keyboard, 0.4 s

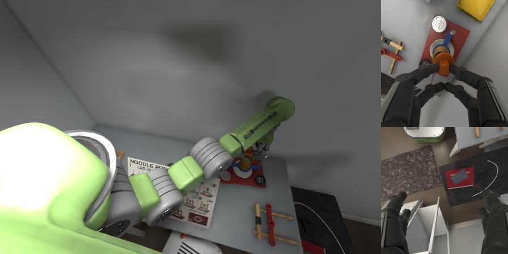R 574 606 -186, 0 100 0, 46 0 89, 126, tips 18 -74 147, 18 74 147, -18 74 147, -18 -74 147. L 307 608 380, 0 100 0, -25 0 97, 13, tips 18 13 146, 18 -15 146, -18 -6 143, -18 7 143. Base. Head 28 50. Camera 867, 0 77 64, 100 0 0

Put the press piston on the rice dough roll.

L> d9 f33 s7 x13
